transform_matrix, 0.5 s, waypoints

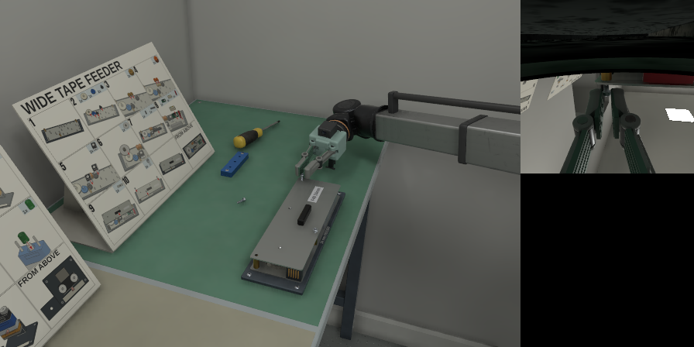R 803 -194 58, 21 97 -16, -98 21 -1, 8. Base. Camera 578 673 561, 30 -81 -50, -94 -35 0
matrix: -0.024 -0.978 0.206 0.803 -0.159 0.207 0.965 -0.194 -0.987 -0.010 -0.160 0.058; gripper: 0.008
base: 0.000 0.000 0.000

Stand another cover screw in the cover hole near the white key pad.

matrix: -0.027 -0.978 0.206 0.803 -0.159 0.208 0.965 -0.194 -0.987 -0.007 -0.161 0.052; gripper: 0.000
